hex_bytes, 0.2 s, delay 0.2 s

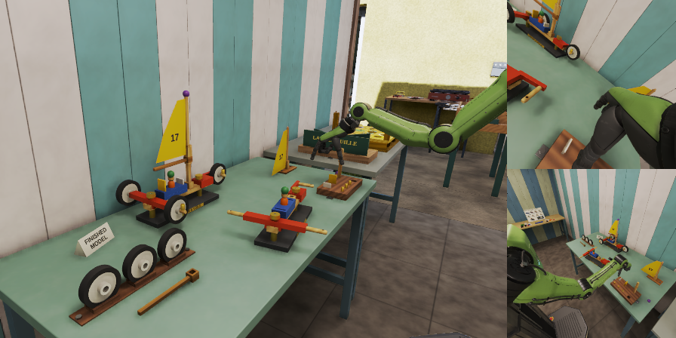R 299 355 1253, 0 100 -1, -89 0 45, 71, tips 15 -12 123, 16 106 123, 6 43 74, -10 40 66. Base. Camera 493, 1 31 95, 100 -3 0

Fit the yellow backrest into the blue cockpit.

80080080080080080041A8008008008008008008008008008008008007FC80079E
